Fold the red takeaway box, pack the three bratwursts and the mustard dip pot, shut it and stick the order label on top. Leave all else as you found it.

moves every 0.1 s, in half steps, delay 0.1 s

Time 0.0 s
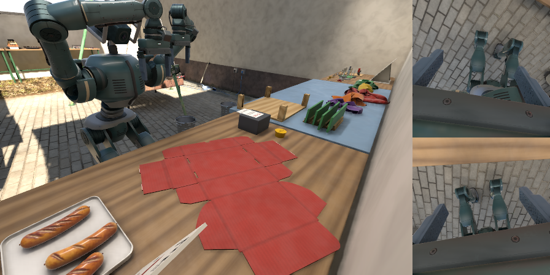C528 R455536440500600500444500417110e387495409 L470532507499600500444499417110e475495579

hold
R500494500 L500494500
R500482500e500482500 L500482500e500482500
R500464500e500464500 L500464500e500464500
R500452500e500454500 L500452500e500454500
R500450500e500454503 L500450500e498454499
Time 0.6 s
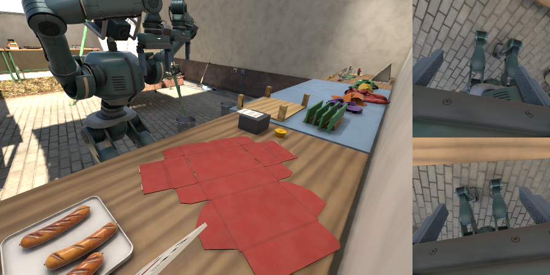C528 R455530440501600500444500417110e387491409 L470526507499600500444499417110e475492579

R500452500e500456503 L500452500e498456499
R500458500e500458500 L500458500e500458500
R500464500e500460497 L500466500e502460501
R500478500e501468496 L500478500e503468502
hold
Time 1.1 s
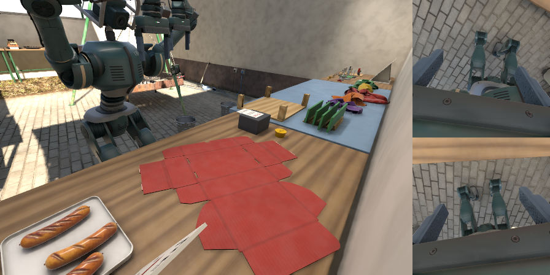C528 R455519440501600500444500417110e387480409 L470515507499600500444499417110e475480579

hold
hold
hold
hold
B502501498
B507505494
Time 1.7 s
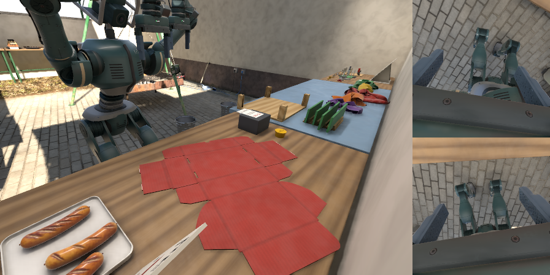C528 R455519440500600500444500417110e387478409 L470515507499600500444499417110e475478579

B516511487
B525517481
B533522474
B539526469
B544529464
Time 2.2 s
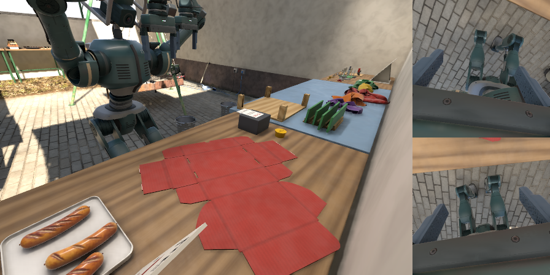C528 R462519436501600500439500421110e393478408 L481514502499600500440499420110e490478574

B549531460
B552533458
B554535457
B554535457
B553534457
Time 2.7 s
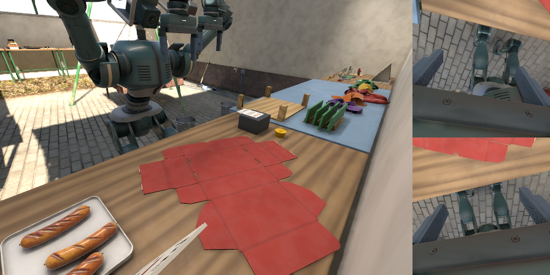C528 R481519423501600500428500430110e409478406 L509515486499600500429499430110e528478556

B550532459
B546530463
B541526467
B535522472
B527518478
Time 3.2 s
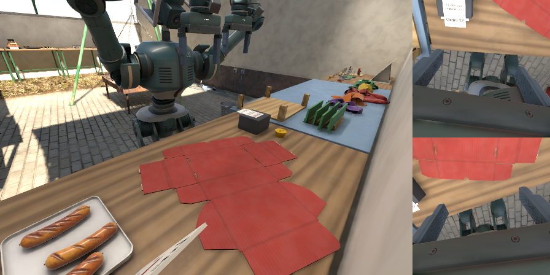C528 R498519408500600500419500441110e424478401 L535515466499600500420499441110e564478532

B519513485
B510507491
hold
hold
hold
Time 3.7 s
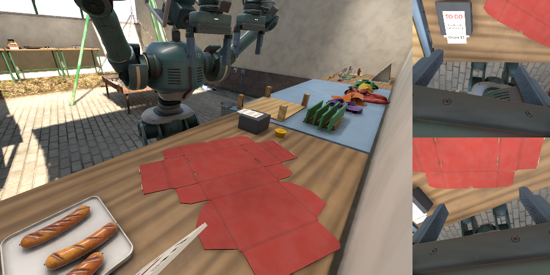C528 R503519401500600500416500446110e429478399 L543515458499600500417499445110e575478523

hold
hold
hold
hold
R477540501501504498460 L508544486499504502460
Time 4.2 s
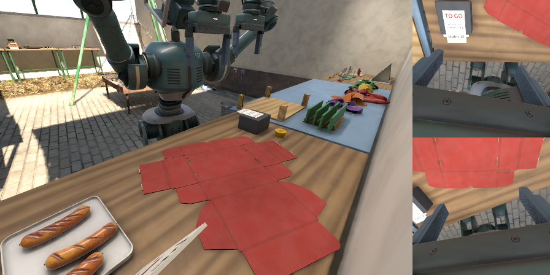C528 R503519402500600500416500445110e428478399 L542515458499600500417499445110e575478523

R454582501501508498460 L516588472499508502460
R443602500502510497460e434534472 L517608466499510502460e529534481
R444600502502508497460e435532477 L517606466498510503460e524530480
R442598505502508497462e438536480 L518606469498510503463e524534478
R443600503501508498500e442540480 L519606467498508503500e523536472
